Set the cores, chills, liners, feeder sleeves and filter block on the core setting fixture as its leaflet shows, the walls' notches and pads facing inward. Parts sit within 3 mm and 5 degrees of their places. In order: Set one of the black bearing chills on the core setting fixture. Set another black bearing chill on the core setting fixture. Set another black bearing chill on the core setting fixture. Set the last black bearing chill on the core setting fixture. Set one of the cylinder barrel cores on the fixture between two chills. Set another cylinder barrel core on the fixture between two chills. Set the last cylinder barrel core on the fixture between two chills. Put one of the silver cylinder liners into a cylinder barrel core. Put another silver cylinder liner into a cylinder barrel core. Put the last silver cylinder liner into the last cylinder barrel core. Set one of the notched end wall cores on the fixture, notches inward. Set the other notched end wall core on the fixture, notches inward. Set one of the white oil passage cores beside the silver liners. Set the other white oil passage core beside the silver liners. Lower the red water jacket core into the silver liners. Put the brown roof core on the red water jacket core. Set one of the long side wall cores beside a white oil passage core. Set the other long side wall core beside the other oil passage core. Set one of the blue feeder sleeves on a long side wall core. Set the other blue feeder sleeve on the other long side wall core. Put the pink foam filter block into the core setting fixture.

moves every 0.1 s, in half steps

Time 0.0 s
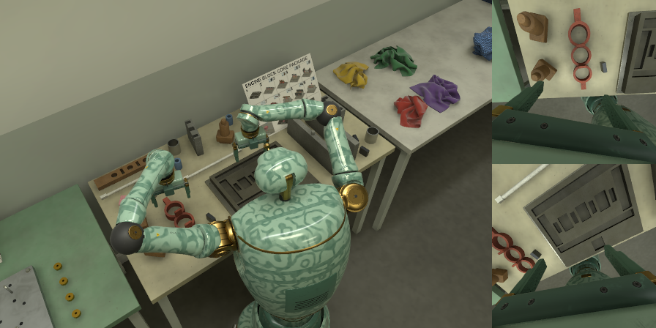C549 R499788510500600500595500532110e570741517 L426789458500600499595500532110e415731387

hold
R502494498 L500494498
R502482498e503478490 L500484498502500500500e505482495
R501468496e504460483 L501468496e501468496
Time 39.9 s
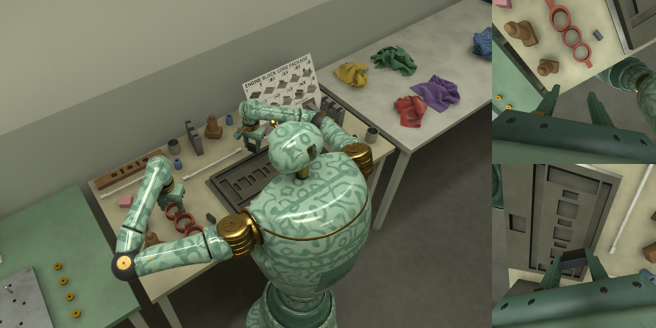C549 R499806538500600500412500548044e569771537 L430780442501600500598499483052e412750376

R499520488500512500500
R497542472500524500500
R493562459500536500500
R490572453500544502500
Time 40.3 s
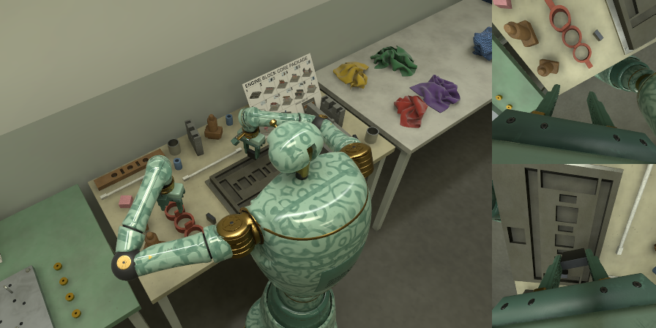C549 R498814533500600500421500562044e569775535 L430780442501600500598499482052e412750376

R492576451500544502500e499552476
R493570457500538502500e499550474
R497558472498526502500
R498542486498514500500
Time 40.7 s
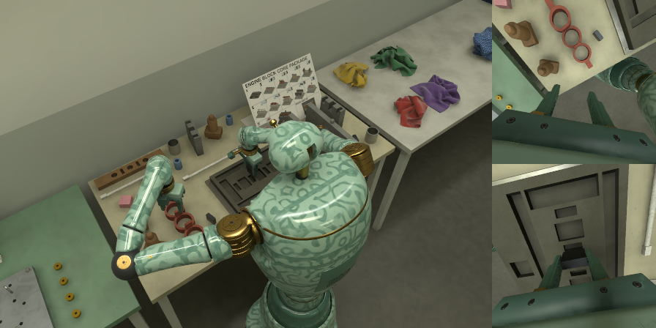C549 R496828525499600500440500580044e569785530 L430780442501600500598499482052e412750377

R499522494500506500500
R500508498
hold
hold
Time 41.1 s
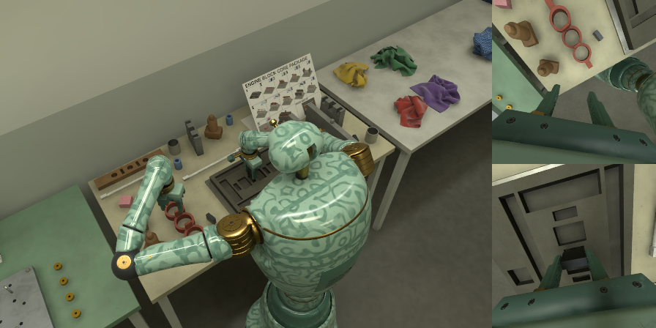C549 R496833524499600500444500583044e569787529 L430780442501600500598499482052e412750377

R502498498
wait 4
R500498500
hold
hold
R502500502
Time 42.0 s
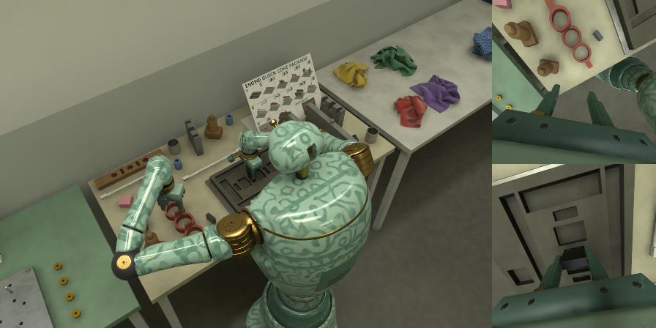C549 R496833524499600500444500583044e569787529 L430780442501600500598499482052e412750377

R502502504
R502508504
R502514500
R502518498500500500500
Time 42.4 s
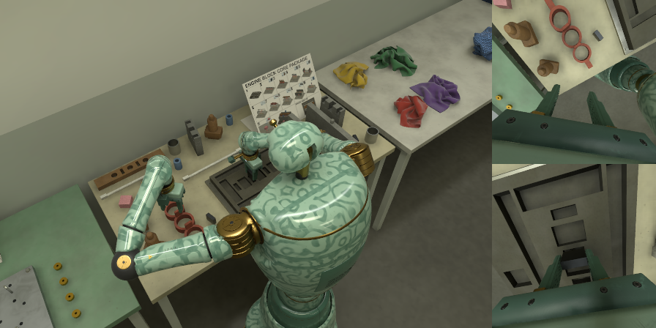C549 R497836525499600500444500583044e569788528 L430780442501600500598499482052e412750377

R500518500
R500520500
R502520500
R502512498
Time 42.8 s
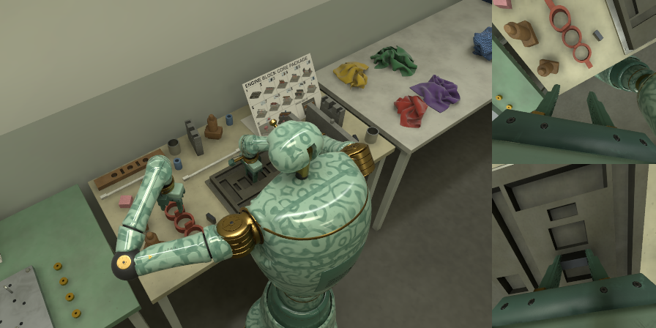C549 R497840525499600499444500583044e569791526 L430780442501600500598499482052e412750377

hold
hold
R500502500498500500514
R500502500498500500509
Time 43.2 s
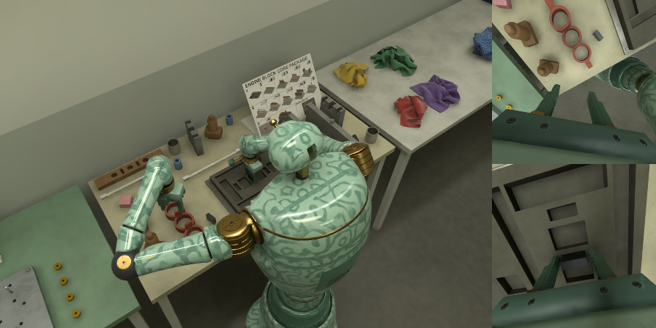C549 R497840525499600499444500583058e570791526 L430780442501600500598499482052e412750377

hold
hold
R500488498 L507498505500494500500
R500468500 L514498518500484500500
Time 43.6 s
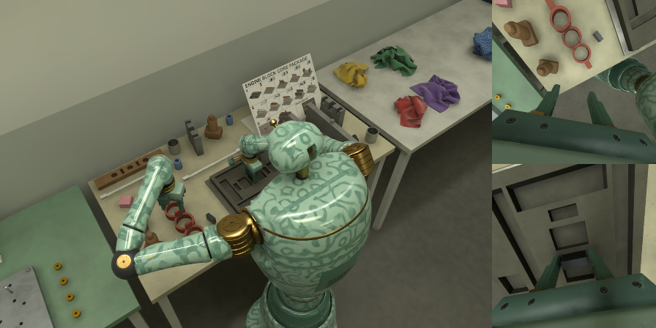C549 R496839525499600499444500583053e569791526 L431780443501600500599499486052e412750377

R508448503502502500500 L524512533500472500504e493494537
R523434503500504500500 L534538546500460500500
R539426507500506500500 L541560553500452500500
R556422511500508498500e547452535 L543576555500450500500
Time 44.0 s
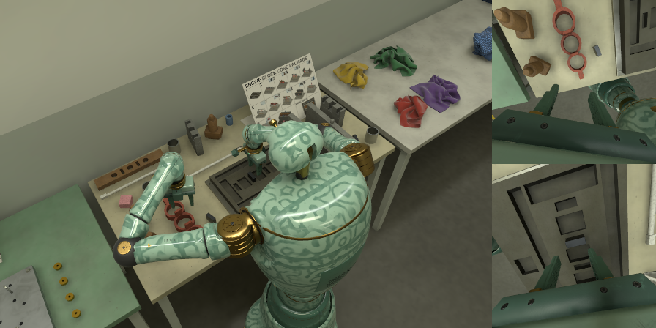C549 R501826526498600500446499584053e573783532 L437787452500600499599500511056e410751387

R568420512500510498500 L543584555502452500500
R574420511498512500500 L541586553502454500500
R578424512498514498500 L538588550502454500500
R578426514500514498500 L538590548502456500500e516562550
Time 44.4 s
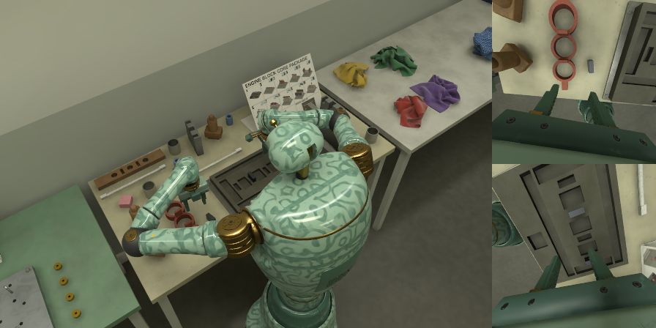C549 R516810528498600500453499588053e587770539 L445805463501600499589500545056e411761400

R580426514500512498500 L536592546502460500500e522566546
R582428514498512498500 L533594542502462500500e525564539
R584430514498514498500 L529592537502466500500e526562531
R584434514500514498500 L524586527502474500500
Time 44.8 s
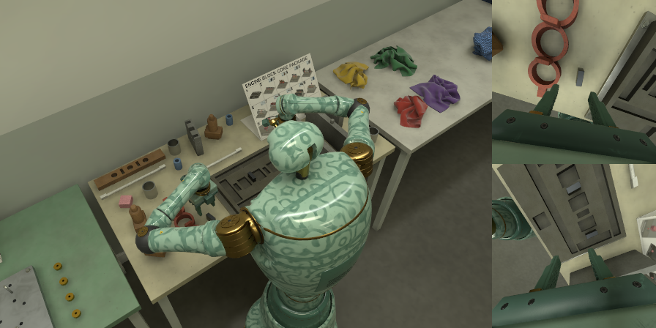C549 R533795531498600500462499592053e604758540 L452825472501600499573500568056e416774410

R587434515500514498500 L515574520502482500500
R587436515500514498500 L509560511502488500500
R584444514498514498500 L504540503
R580456512498512500500 L502518500
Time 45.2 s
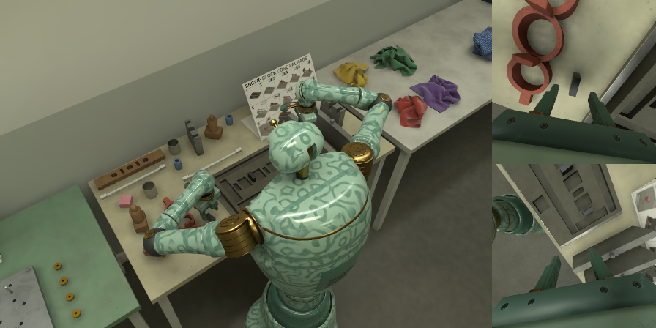C549 R552781534498600500471499596053e622748535 L455838475501600500566499575056e420782412

R568472510500510500500
R549494508500508498500
R531506506
R514504502500502498500
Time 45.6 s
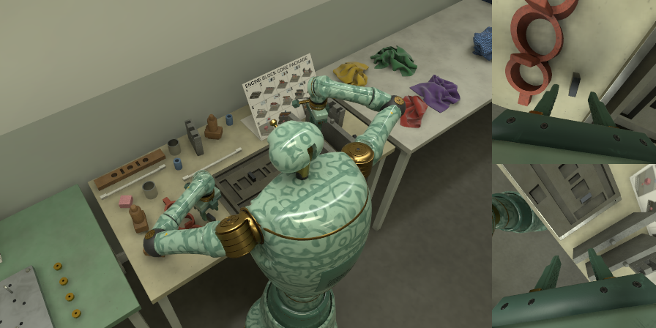C549 R563779536498600500477500597053e632746529 L455839476501600500566499575056e420783411

R504500500
hold
hold
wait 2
L498498498
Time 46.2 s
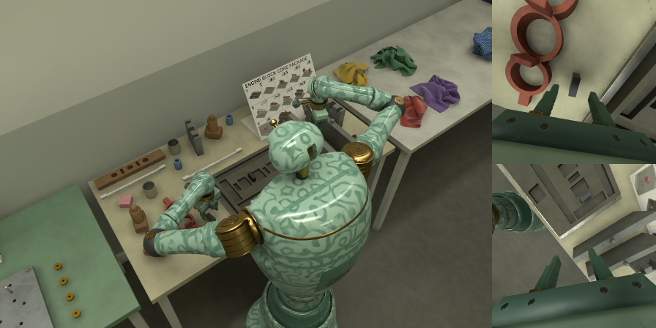C549 R563779536499600500477500597053e633746528 L455839476501600500566499575056e420783411

hold
L500500498
hold
hold
L500510502498500502500
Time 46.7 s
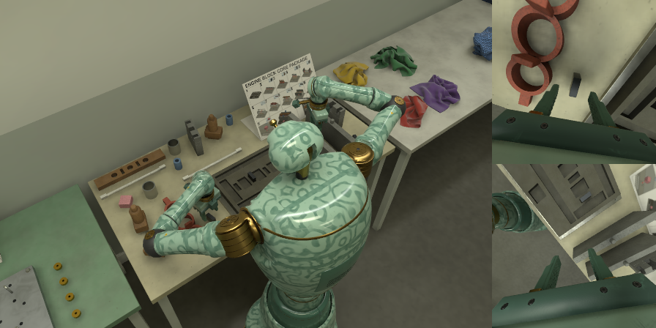C549 R563779536499600500477500597053e633746528 L455839475501600500566499575056e420782411

L500524504
L500532502
L500532500
L500528498
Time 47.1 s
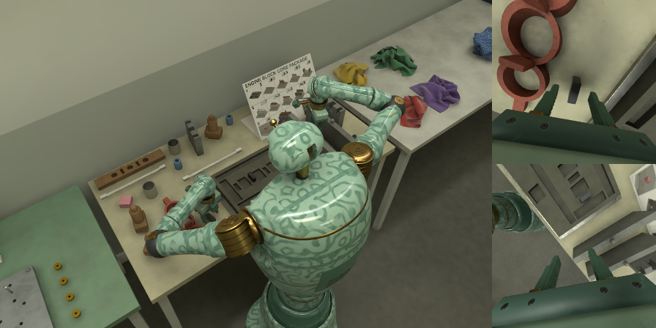C549 R563779536499600500477500597053e633746528 L455844476501600499566500575056e422786412

L500520500
L500510500
hold
hold
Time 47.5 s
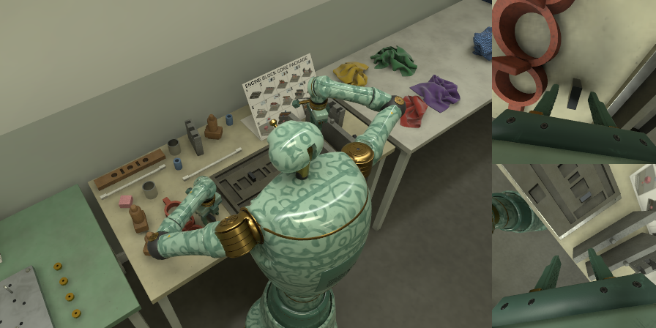C549 R563779536499600500477499597053e633746528 L455848476501600499566500575056e423787411

L500500500500500502460
L500500500500500502460
L500498500500500500460
hold
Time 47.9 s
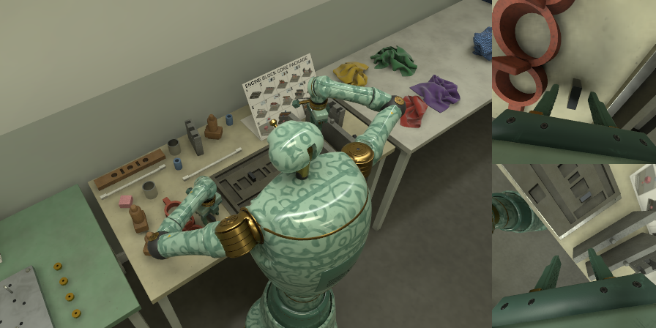C549 R563779536499600500477500597053e633746528 L454848476500600499566501575051e423787411

hold
L502500500500500500472
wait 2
L500500498
hold
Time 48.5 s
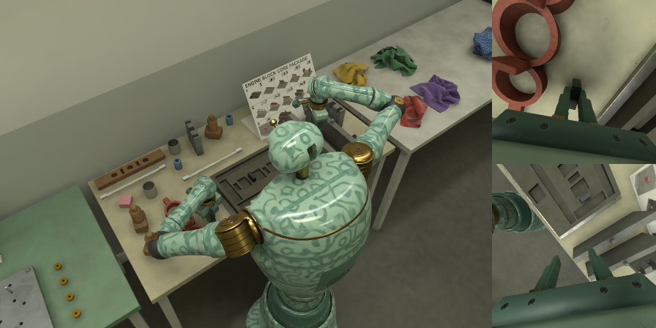C549 R563779536499600500477500597053e633746528 L455848476500600499566500575015e423787411

hold
L500482500
L502464502
L512448515500502500500
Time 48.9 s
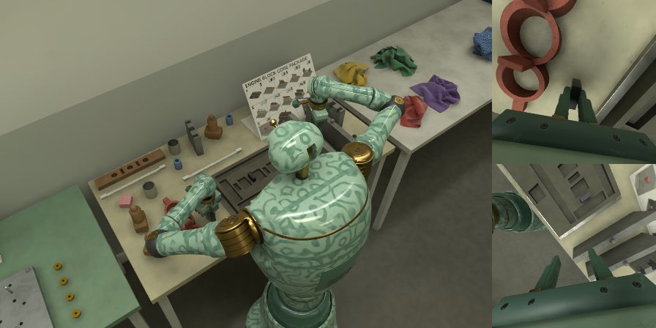C549 R563779536499600500477500597053e633746528 L455843476500600499566501575015e422785412

L524442531500506500500
L539444552500510500500
L549450567500512500500
L556458574500514500500e535488588
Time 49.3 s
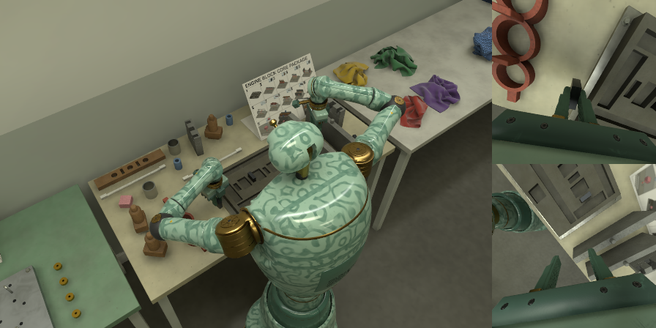C549 R563779536499600500477499597053e633746528 L464832488500600499572501570015e424780425

L558466575500514500500e545492585
L562476577502516500500
L560486577502516500500
L553500572502514500500
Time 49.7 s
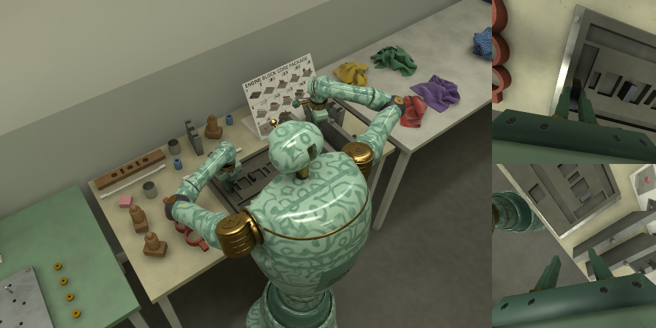C549 R563779536499600500477499597053e633746528 L475828503500600499579501562015e435778443

L544510561502512500500
L531520538
L517524520502504500500
L505518507
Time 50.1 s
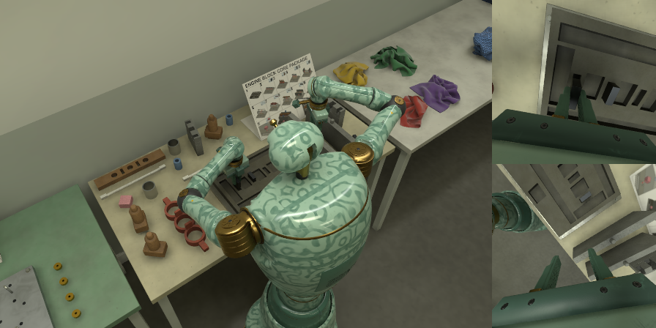C549 R563779536499600500477499597053e633746528 L482833512500600499582501557015e444780451

L500508504
hold
hold
hold
L500500500
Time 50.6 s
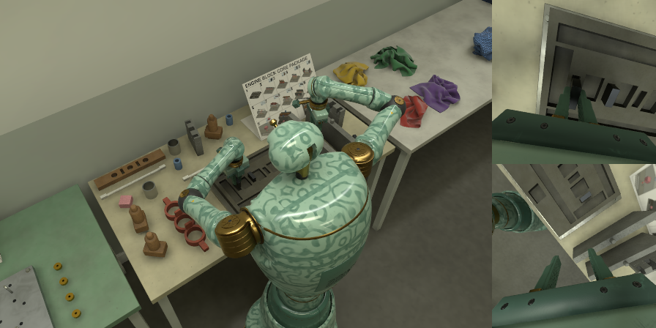C549 R563779536499600500477500597053e633746528 L482833513500600499582500557015e445781451

L500504502
L502512502
L502516500
L500518498
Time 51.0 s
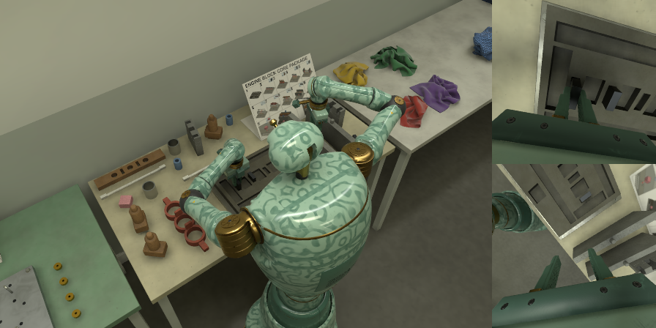C549 R563779536499600500477500597053e633746528 L482836513500600499582500557015e446782451

L500518498
L500520498e509518493
L502520500
L500512500502502502500
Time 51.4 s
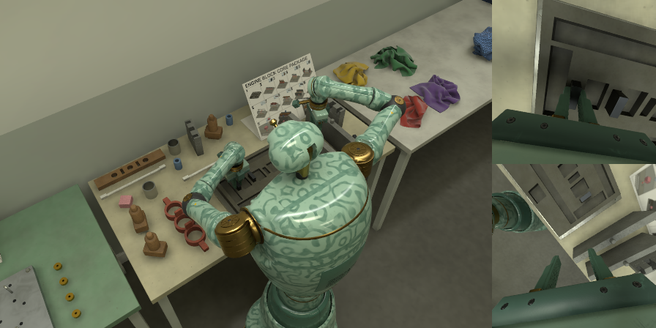C549 R563779536499600500477499597053e633746528 L482840513500600499582501557015e448785450

hold
L500504498500500500500
hold
L500506498500500500514
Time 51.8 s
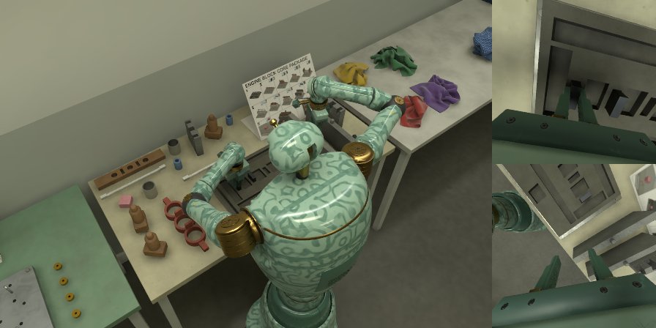C549 R563779536499600500477500597053e633746528 L482840513500600500583500556015e448785450

L500506498500500500509
hold
L500498500
R502498502500502500500 L500494500
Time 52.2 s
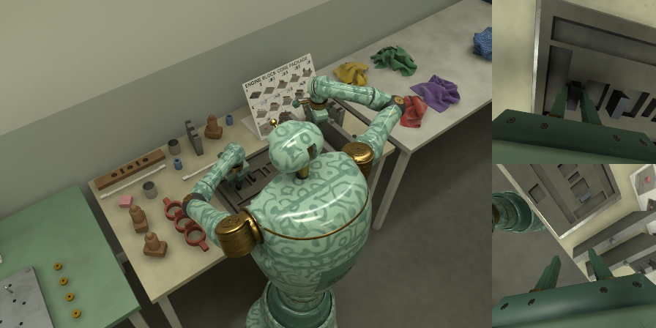C549 R563779536499600500477500597053e633746528 L482841513500600499583500556024e448786450

R518496514500514500500 L500476500
R536494530500526500504 L500454496
R554500542500538500500 L492436485
R565510550502548500500 L480424472
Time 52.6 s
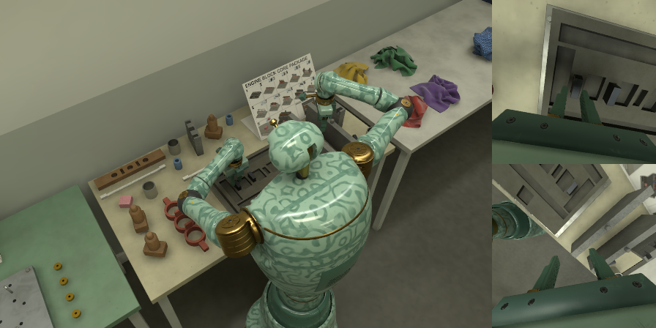C549 R572779544499600500500500600057e638745524 L481831511500600500583500556024e444781450

R572522558502554500500 L466422454
R574530559502556500500 L454424439
R574538559502556500500 L449426430
R574544557502554500500 L446428426
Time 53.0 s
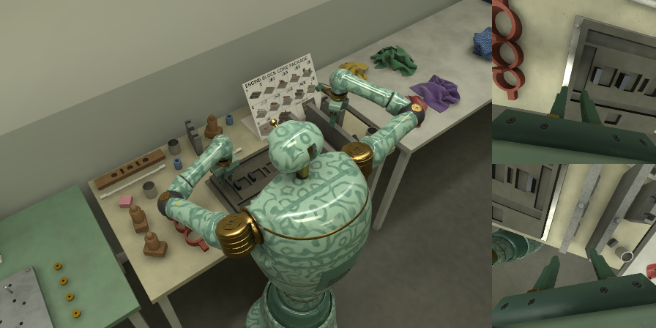C549 R587786557499600501540500592057e646745516 L471814498500600501583500556024e430771442

R571550554502552500500 L446432426e440452439
R569556554502552500500 L444434424e445454432
R565560552502550498500 L444436422e451450428
R563562551502548498500 L444436422e456450423
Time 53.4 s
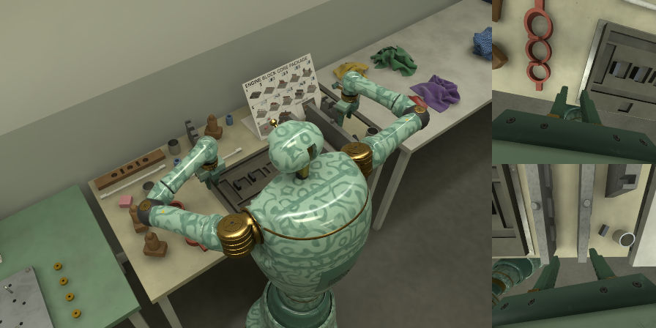C549 R602799569499600501571500570057e649745513 L459800482500600501583500556024e418760427

R560564549502546500500 L444438422
R560570547502544500500 L442440421
R558574543502542500500 L442440421
R554578542502540500500 L442442419
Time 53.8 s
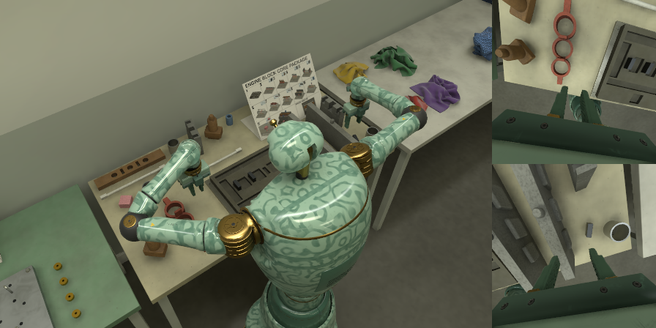C549 R614812578500600501588500547057e648747514 L448789468500600500583500556024e411750408

R549580540502536500500 L440446419
R543582535502532500500 L440450419e497476398
R533580526502526500500 L444458422e505488407
R525574519502520500500 L449470428e509492414
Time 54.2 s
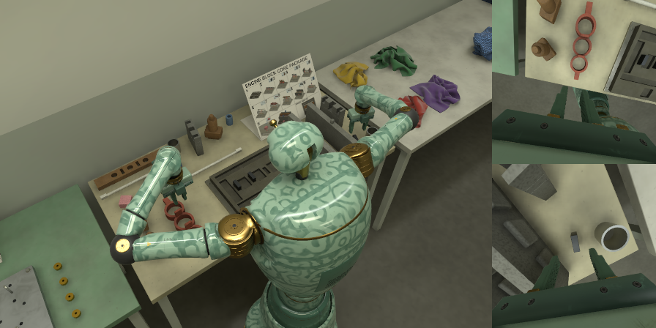C549 R624831586500600501598500522057e643752519 L435778449500600500583500556024e410745386

R514560512 L459488445e512494432
R505548505502504500500 L471504461
R500528502 L485506480
L495504493
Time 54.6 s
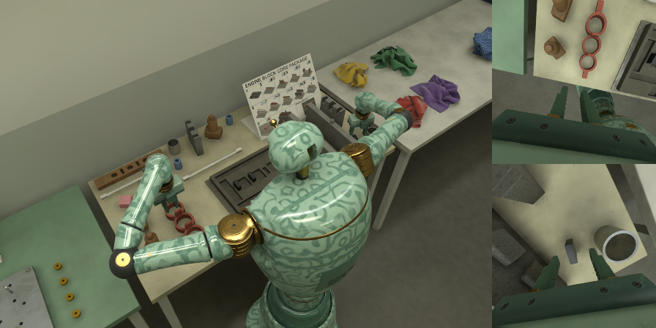C549 R625840587500600502598500518057e640756522 L430778442500600500583500556024e412745375

hold
hold
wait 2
R498498500
R496498500
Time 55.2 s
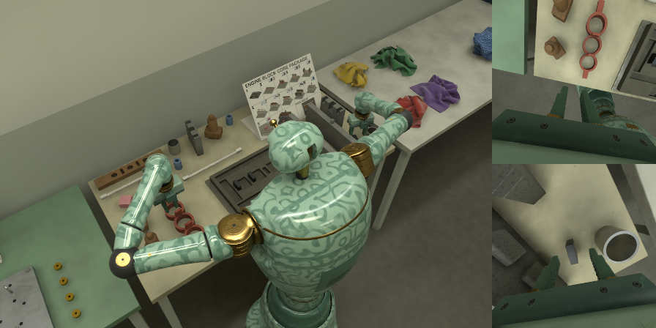C549 R625840587500600502598500519057e640756522 L429778442500600499583501556024e412745375

hold
hold
hold
R496510499
R492522499498498500500
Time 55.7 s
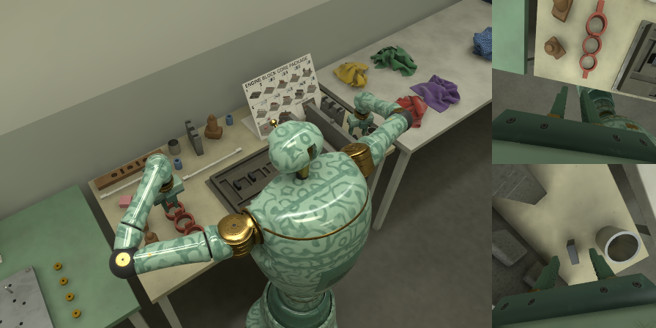C549 R624840587500600502598500519057e640756522 L429778442500600499583501556024e412745376

R494528499
R498528500
R500524500
R500518500
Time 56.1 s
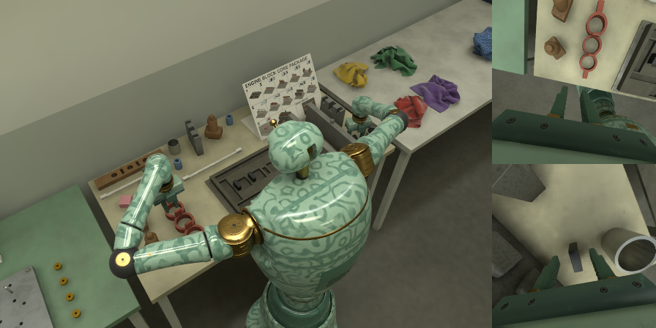C549 R624846588500600501598500520057e637759524 L429778442500600499583501556024e412745376

R500510498
hold
hold
R500500500500500502460
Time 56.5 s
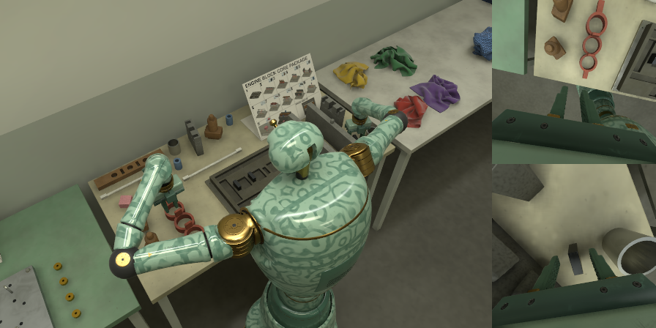C549 R623848587500600501598500520057e637760524 L429778442500600499583501556024e412745375

R500500500500500502460
R500498500500500500460
R500498500500500500484
hold
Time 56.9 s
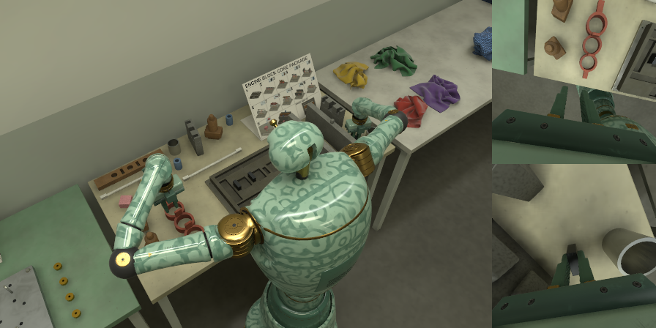C549 R624848587499600501598500520016e637760524 L429778442500600499583501556024e412745375

hold
hold
hold
R500480500
R500458500
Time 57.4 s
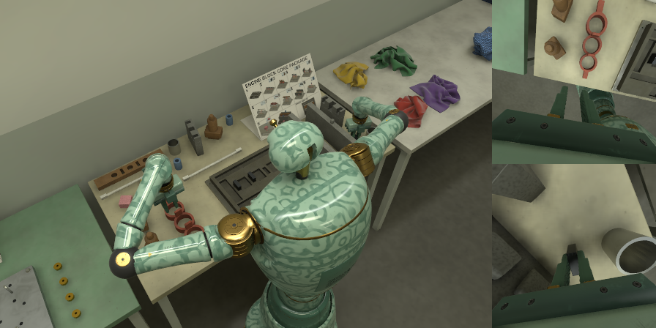C549 R623845588499600501598501520016e637759523 L429778442500600499583501556024e412745375

R500434498
R496418497
R485408494500498500500
R472404487500496500500
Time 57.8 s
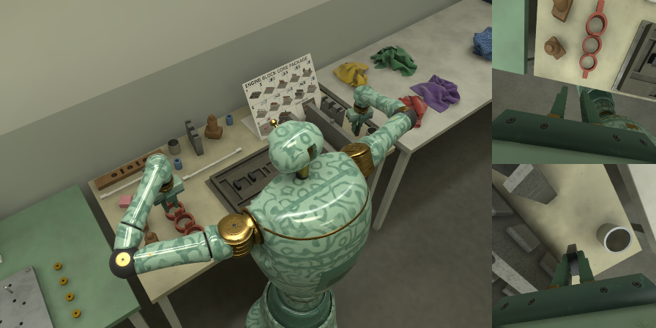C549 R622830587499600502598501520016e642753520 L430778442500600499583501556024e412745376

R455408479498496500500
R440416471498494500500
R425432467498492500500
R417446462500490500500
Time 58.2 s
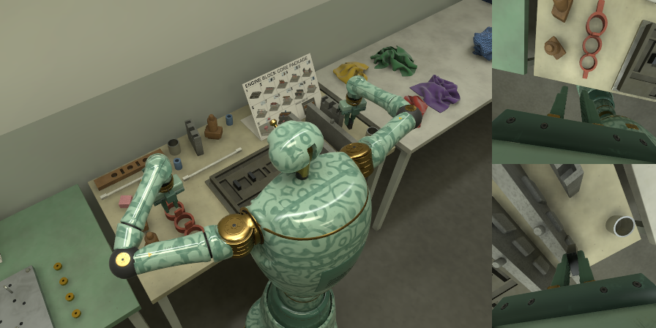C549 R610813581499600501597500524016e645749517 L429778442500600499583501556024e412745376

R408460459500490500500
R404472456498490500500
R400484454498490500500
R400490454498490500500
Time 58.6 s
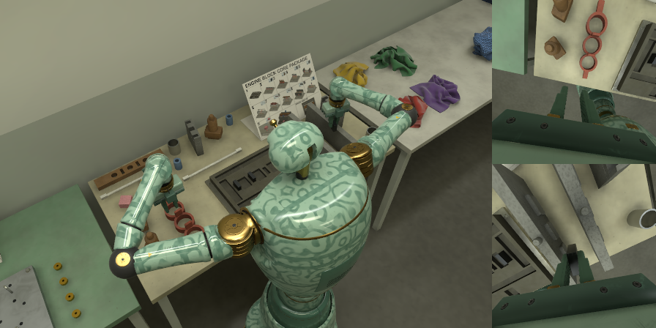C549 R587807571500600501595500532016e642750521 L429778442500600499583501556024e412745376

R402496456498490502500e464506533
R402502456500490502500
R402508456500490500500
R402512454498488500500
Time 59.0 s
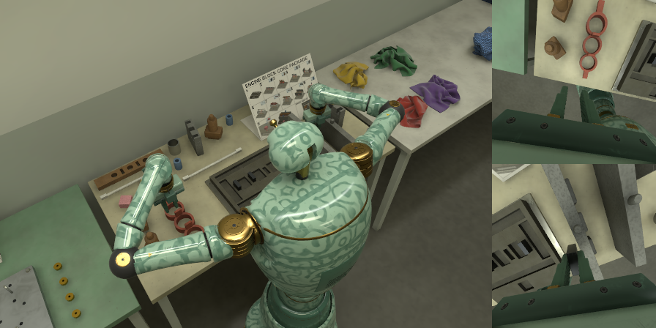C549 R566808561500600501592500539016e633752528 L429778442500600499583501556024e412745376

R404516456500488502500
R404520456500490502500
R406524455500490500500
R406526455500490500500
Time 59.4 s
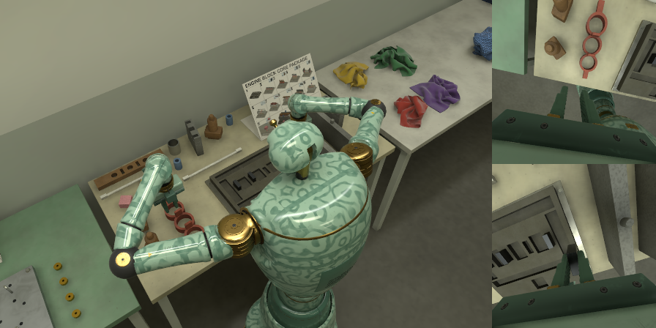C549 R545813552500600500589500546016e618756536 L429778442500600499583501556024e412745376

R408530457500490502500
R410534457500490502500
R412538458500492502500
R414542460500492502500
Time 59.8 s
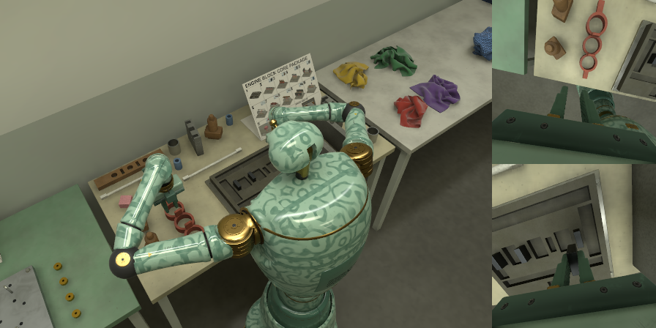C549 R528820544499600500586500552016e601762540 L429778442500600499583501556024e412745376

R425544465500492502500
R438546471500492500500
R457542481
R476534489500498502500
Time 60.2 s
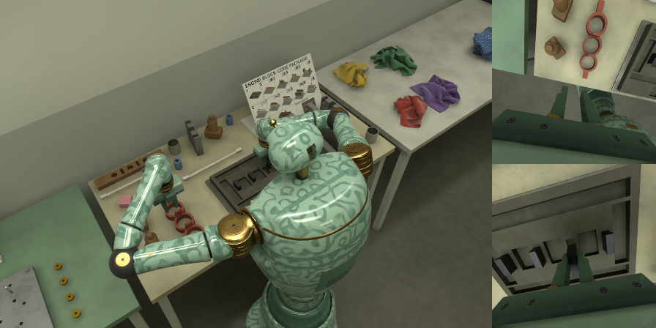C549 R513831537500600500583500556016e586769540 L429778442500600499583501556024e412745376

R491518495
R498508498
hold
hold
hold
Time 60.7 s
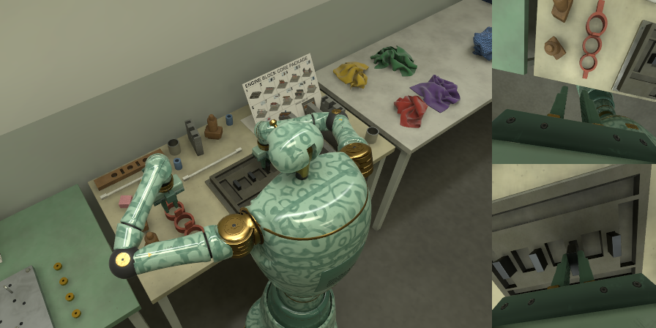C549 R513833537499600500583501556016e585771539 L429778442500600499583501556024e412745376

hold
hold
R502498500
hold
hold
R502498498
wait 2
